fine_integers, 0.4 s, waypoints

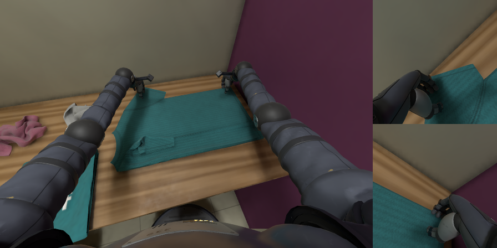R 775 -286 26, 0 0 -100, 100 1 0, 29, tips 15 25 125, 21 69 126, 4 69 125, -13 70 122, -28 72 109. L 769 197 27, 0 0 -100, -100 0 0, 30, tips 15 -24 125, 21 -69 125, 4 -70 125, -12 -70 121, -27 -72 109. Base. Head -5 54. Camera 123 -6 609, 58 -5 -81, -8 -100 0
77521,-28578,2566,-22031,-22353,49,2929,1456,2494,12472,2103,6931,12566,389,6915,12549,-1254,6960,12152,-2775,7187,10911,76885,19656,2712,22155,-22258,12,3019,1482,-2417,12471,2100,-6917,12501,392,-6957,12544,-1250,-6996,12143,-2719,-7220,10910,0,0,0,-794,9507

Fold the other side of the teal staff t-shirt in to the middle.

77543,-28619,1503,-22002,-22391,41,2969,1467,2455,12478,2100,6971,12570,393,6900,12566,-1257,6953,12155,-2767,7194,10910,76895,19639,1725,22183,-22250,21,3022,1497,-2419,12476,2097,-6845,12518,395,-6900,12534,-1252,-6989,12146,-2712,-7204,10909,2,0,1,-797,9506
